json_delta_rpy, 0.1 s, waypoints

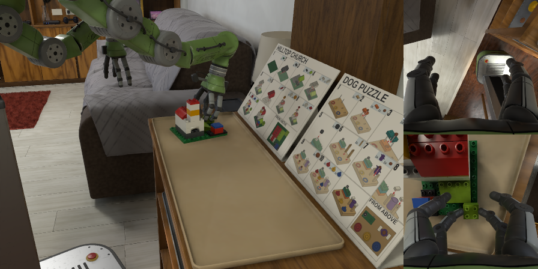R 565 -34 43, -31 4 -95, 15 99 -1, 70, tips 19 -43 145, 18 43 146, -18 21 147, -18 -21 147. L 392 321 122, 0 0 -100, 0 -100 0, 126, tips 18 74 147, 18 -74 147, -18 -74 147, -18 74 147. Base. Camera -147 -1058 523, 52 75 -41, 83 -56 0

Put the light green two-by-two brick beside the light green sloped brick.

{"right": {"position": {"x": -0.8, "y": -0.6, "z": -3.2}, "thumb": {"thumb_x": 0.0, "thumb_y": 0.5, "thumb_z": 0.7}, "index": {"index_x": 0.0, "index_y": 0.3, "index_z": 0.0}, "middle": {"middle_x": 0.0, "middle_y": -13.8, "middle_z": -4.1}, "ring": {"ring_x": 0.0, "ring_y": 13.8, "ring_z": -4.1}}, "left": {"position": {"x": 0.1, "y": -0.2, "z": 0.0}, "rotation": {"roll": 0.0, "pitch": -0.1, "yaw": 0.0}}, "base": {"forward": -0.1, "left": 0.0, "turn_left": 0.0}}
